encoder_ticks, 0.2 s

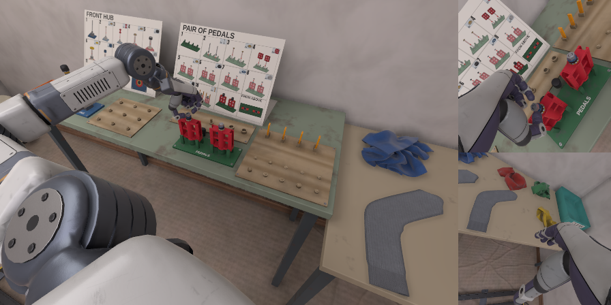R joints 62 101 -41 120 -89 71 -156, 425 -441 255, 0 0 -100, 100 0 0, 96, tips 15 -12 123, 21 106 124, 4 106 125, -13 107 122, -28 104 102. L joints 115 112 -109 108 86 -61 -5, 394 561 115, 0 0 -100, -100 4 0, 11, tips 18 -28 106, 17 -66 108, 7 -44 74, -10 -40 66, -21 -39 60. Torso joints 678. Base. Head 47 46. Camera 104 59 535, 47 51 -72, 74 -68 0
2752,3196,1579,3417,1032,2859,275,96,15,-12,123,21,106,124,4,106,125,-13,107,122,-28,104,102,3362,3320,811,3282,3027,1354,1990,11,18,-28,106,17,-66,108,7,-44,74,-10,-40,66,-21,-39,60,678,0,0,2048,2588,2569

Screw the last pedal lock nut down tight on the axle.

2751,3196,1578,3417,1030,2858,275,96,15,-12,123,21,106,124,4,106,125,-13,107,122,-28,104,102,3343,3318,811,3370,2803,1315,2390,12,18,-28,106,17,-65,108,7,-44,74,-10,-40,66,-21,-39,59,679,0,0,2048,2587,2569
